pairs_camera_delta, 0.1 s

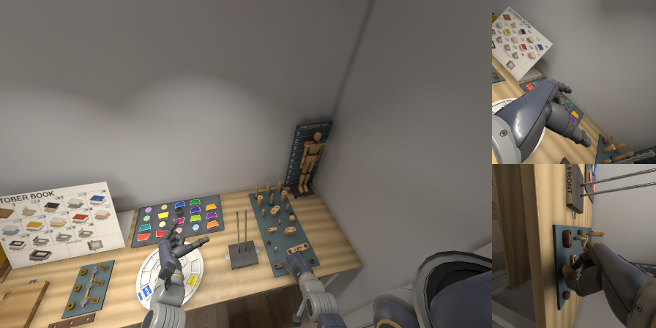R 211 391 752, 46 21 86, -72 -47 50, 6, tips 15 32 124, 15 61 125, 7 44 69, -9 40 62, -21 40 56. L -173 209 589, 44 -32 84, 88 32 -34, 72, tips 15 12 123, 15 -105 124, 6 -43 75, -10 -40 66, -22 -39 59. Base. Camera 1634, 0 -73 -68

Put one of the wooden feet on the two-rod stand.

R: position x=-12 y=-26 z=-23 rotation rx=+0.3 ry=-1.7 rz=-1.6 grip=-6 thumb thumb_x=+2 thumb_y=+19 thumb_z=-7 index index_x=+3 index_y=-18 index_z=-7 middle middle_x=+0 middle_y=+0 middle_z=-2 ring ring_x=+0 ring_y=+0 ring_z=-2 little little_x=+0 little_y=+0 little_z=-2 | L: position x=+0 y=+0 z=+0 thumb thumb_x=+0 thumb_y=+0 thumb_z=+0 index index_x=+0 index_y=+0 index_z=+0 middle middle_x=+0 middle_y=+0 middle_z=-1 ring ring_x=+0 ring_y=+0 ring_z=+0 little little_x=+0 little_y=+1 little_z=+0 | base forward=+0 left=+0 turn_left=+0.0
